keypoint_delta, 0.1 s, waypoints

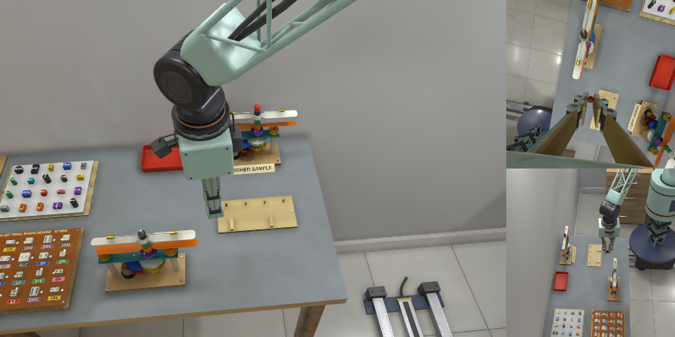R -75 692 468, 1 100 1, -18 0 98, 14. Base. Camera 879, 0 78 63, 100 -1 0

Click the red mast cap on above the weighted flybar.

R476489489494500513499501487 B500500500
